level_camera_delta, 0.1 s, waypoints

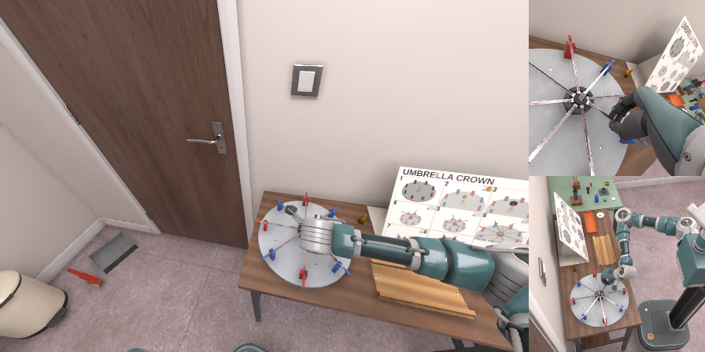R 195 563 283, 2 100 0, 80 -1 60, 0, tips 15 39 124, 23 54 125, 6 53 125, -10 42 56, -22 42 51. Base. Camera 637, 0 67 74, 100 0 0

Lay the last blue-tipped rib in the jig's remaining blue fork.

R502504501500500500501t501515494i498492497m499492496r500500500l501499501 B500499500
